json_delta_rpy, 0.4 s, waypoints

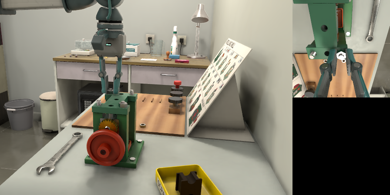R 750 97 162, 0 0 -100, -100 -3 0, 16. Base. Camera 931 -569 336, -13 95 -28, 99 14 3

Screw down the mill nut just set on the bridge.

{"arm": {"rotation": {"roll": 0.0, "pitch": 0.0, "yaw": -23.5}, "grip": 0.00}, "base": {"forward": -0.2, "left": 0.0, "turn_left": 0.0}}
